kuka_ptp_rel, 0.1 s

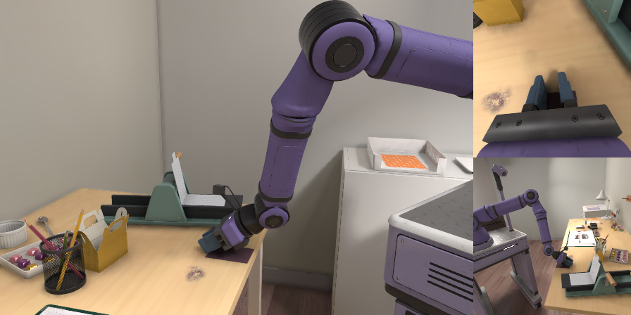R joints -66 73 -27 105 1 -48 -148, 747 392 22, 66 51 -56, 61 -79 0, 24. Camera -2 901 472, 76 -60 -25, -62 -78 1

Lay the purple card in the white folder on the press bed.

PTP_REL {A1 -0.53, A2 -0.13, A3 0.01, A4 1.72, A5 0.42, A6 -1.37, A7 0.00}
